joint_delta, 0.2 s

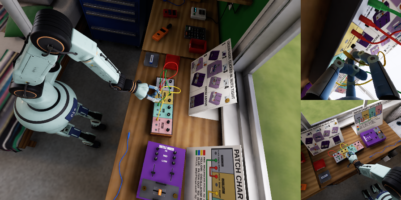R joints -16 28 124 17 -42 -9, 584 121 976, 88 5 -48, 48 4 88, 20, tips 0 28 102, 11 7 147, -11 7 147. Torso joints 280. Base. Camera 555 -274 1759, -1 43 -90, 98 17 6

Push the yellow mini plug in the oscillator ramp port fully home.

R500500500500500500483t500500500i493495498m507495498 B500500500
